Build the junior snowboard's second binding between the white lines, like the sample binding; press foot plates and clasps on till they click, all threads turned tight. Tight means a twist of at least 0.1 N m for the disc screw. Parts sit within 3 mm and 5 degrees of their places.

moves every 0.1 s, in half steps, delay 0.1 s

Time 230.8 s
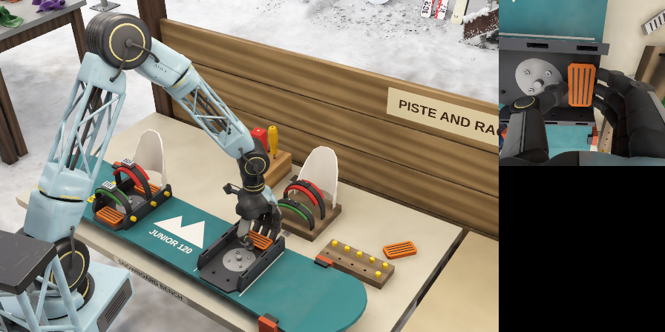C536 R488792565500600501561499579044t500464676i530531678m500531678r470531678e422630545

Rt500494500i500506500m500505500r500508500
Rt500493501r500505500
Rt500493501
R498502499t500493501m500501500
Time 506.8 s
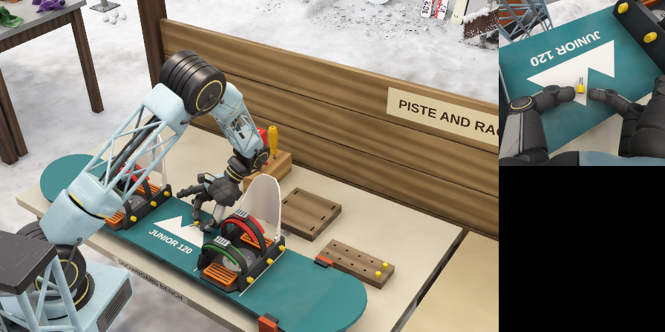C536 R443799590437573473462501593020t500477657i530624658m500520659r470624658e459657543

R502502501i500492506m500499500r500492506
R502498501t500501501i500492506r500493505
R502494501i500493505r500494504
R500492500t500500502i500510492m500500502r500510492
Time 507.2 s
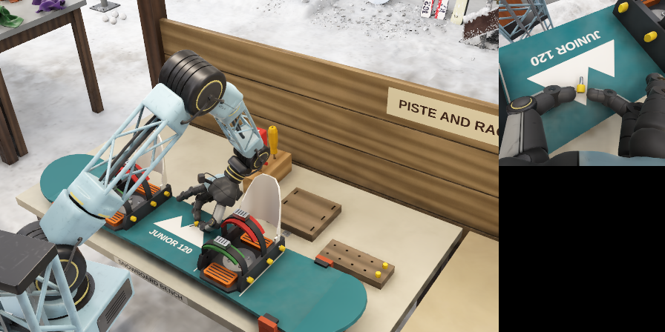C536 R443799590437573473463501593017t500478657i530613666m500518658r470613666e459657543

R500492500t500504501m500497502
Rt500505501r500511491
Rt500505500m500495500
Rt500504500m500495500
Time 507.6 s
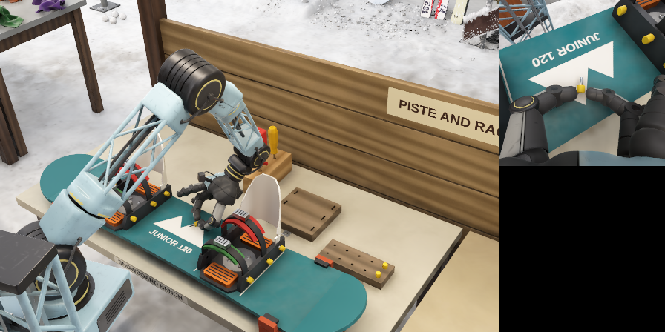C536 R443797590437573474463501593011t500481658i530623658m500516660r470624658e459656542

Rt500504500m500495500
Rt500504500m500495500
Rt500500499i500499501m500497498r500499502
Rt500501498i500493506m500496497r500495505
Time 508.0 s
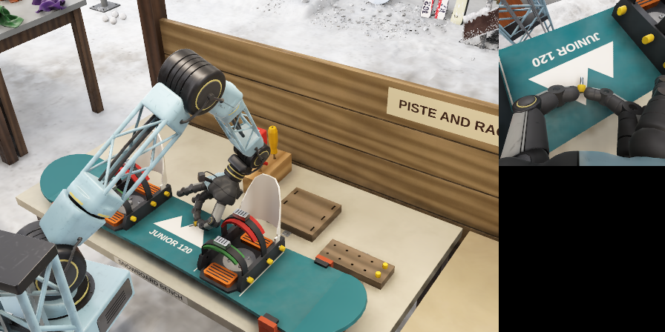C536 R443797590437573474462501593007t500484659i530624657m500513662r470625657e459656543

Rr500493506
Rt500503498i500492506m500495498r500493506
R498496499i500493505r500495504
R499492502i500493505r500495504
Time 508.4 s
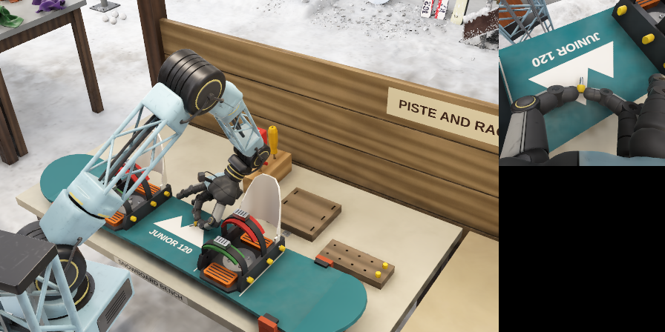C536 R443797590437573474462501593007t500482658i530616664m500513661r470618663e459656543

R500484500i500493505
R500480500
R500478500
R500480500
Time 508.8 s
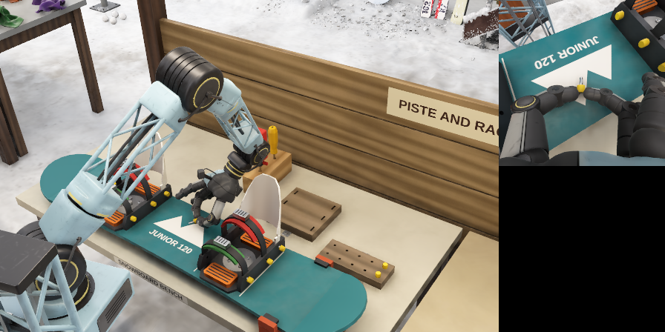C536 R443794590437573474463501593007t500482658i530609669m500513661r470614666e458655542

R500488500
hold
hold
hold
R501496498500496500500
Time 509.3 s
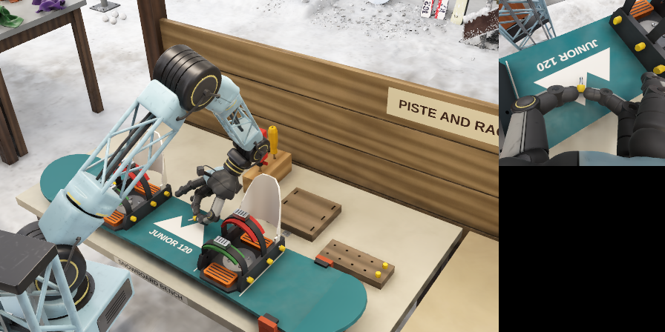C536 R443792590437573474462501593007t500482658i530609669m500513661r470614666e457653541

R502492497503490500500
R504490495504480501500
R503488492508470503500
R507488491509458505500
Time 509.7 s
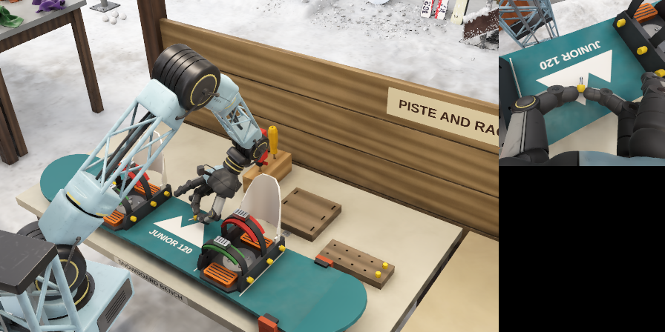C536 R444791589439573471456500590007t500482658i530609669m500513661r470614666e456653541

R509488489512450504500
R508490486512446507500
R508492486511446509500
R509492485510446510500
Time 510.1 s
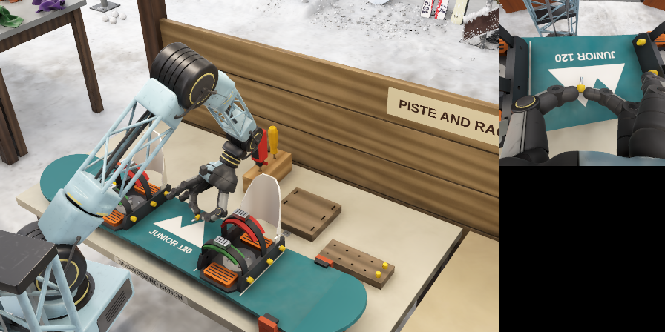C536 R445789587448574458430491570007t500482658i530609669m500513661r470614666e455652543

R508494486508444509500
R508494486507444511500
R508494486506444512500
R509494485503444515500e501506506
